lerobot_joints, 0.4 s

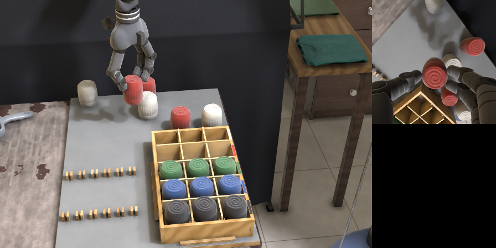R joints 47 97 -82 105 -55 -6 -79, 405 -774 179, 0 -2 -100, -100 5 -1, 46, tips 0 -35 177, 15 34 178, -15 34 178. Torso joints 906. Camera 1306 69 972, -64 -47 -61, -59 81 -1
{"j1.pos": 47.4, "j2.pos": 96.6, "j3.pos": -82.0, "j4.pos": 105.3, "j5.pos": -55.4, "j6.pos": -5.5, "j7.pos": -79.3, "grip.pos": 30, "thumb_x.pos": 0.0, "thumb_y.pos": -34.6, "thumb_z.pos": 176.5, "index_x.pos": 15.2, "index_y.pos": 33.8, "index_z.pos": 177.8, "middle_x.pos": -15.2, "middle_y.pos": 33.6, "middle_z.pos": 177.7, "t1.pos": 906.2}

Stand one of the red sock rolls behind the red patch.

{"j1.pos": 47.8, "j2.pos": 91.1, "j3.pos": -78.6, "j4.pos": 110.2, "j5.pos": -60.7, "j6.pos": -10.6, "j7.pos": -70.3, "grip.pos": 20, "thumb_x.pos": 0.0, "thumb_y.pos": -31.1, "thumb_z.pos": 175.8, "index_x.pos": 15.2, "index_y.pos": 30.8, "index_z.pos": 177.2, "middle_x.pos": -15.2, "middle_y.pos": 31.4, "middle_z.pos": 177.2, "t1.pos": 906.2}
